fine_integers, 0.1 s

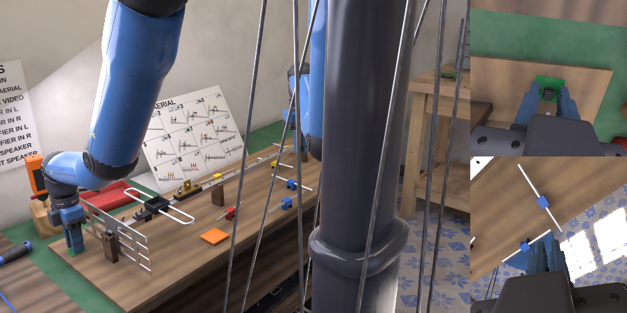R 315 -431 169, 0 0 -100, -42 -91 0, 9. L 577 187 31, 0 0 -100, 100 -8 0, 28. Base. Camera -420 582 666, 65 -65 -38, -72 -69 -4
31451,-43069,16950,30667,-6816,-4,865,57748,18671,3077,23114,21244,-4,2825,0,0,0

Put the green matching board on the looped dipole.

31447,-43070,16952,30667,-6816,-4,933,57690,18732,3135,23113,21239,1,25,-1,7,0
